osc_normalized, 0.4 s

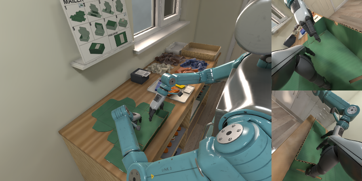R 433 -73 46, 6 0 -100, 22 98 1, 50, tips 14 2 124, 15 90 125, 6 43 74. L 493 46 13, 1 3 -100, -17 99 2, 69, tips 15 7 124, 15 -109 121, 6 -44 74. Base. Camera 130 499 686, 49 -65 -58, -82 -57 -6

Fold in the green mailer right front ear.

[-0.166, 0.260, -0.063, -0.006, 0.070, 0.197, 0.00, 0.000, 0.002, 0.006, 0.000, 0.000, 0.000, 0.000, 0.000, 0.000, 0.000, 0.000, 0.000, 0.000, 0.000, 0.000, -0.13, -0.006, 0.003, -0.001, 0.003, 0.042, 0.022, 0.000, 0.000, 0.000, 0.000, 0.000, 0.000]
